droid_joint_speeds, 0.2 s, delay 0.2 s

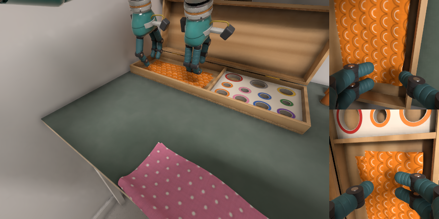R joints 102 16 -102 53 84 -65 -92, 625 -16 72, 33 -16 -93, -85 39 -37, 27, tips 0 -22 145, 12 22 146, -12 22 147. L joints 74 18 -22 41 36 -83 -5, 673 148 62, 20 -8 -98, -89 40 -21, 32, tips 0 28 147, 12 -21 147, -12 -20 146. Torso joints 467. Base. Head 10 42. Camera 190 14 263, 73 13 -67, 18 -98 0

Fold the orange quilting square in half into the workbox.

[-0.04, -0.04, -0.14, -0.03, -0.25, 0.08, 0.18, 0.79, 0.000, 0.000, 0.000, 0.000, 0.000, 0.000, 0.000, 0.000, 0.000, -0.18, 0.09, 0.05, 0.45, 0.01, -0.07, 0.11, 0.79, 0.000, 0.000, 0.000, 0.000, 0.000, 0.000, 0.000, 0.000, 0.000, 0.000, 0.000, 0.000, 0.00, 0.00, 0.00]
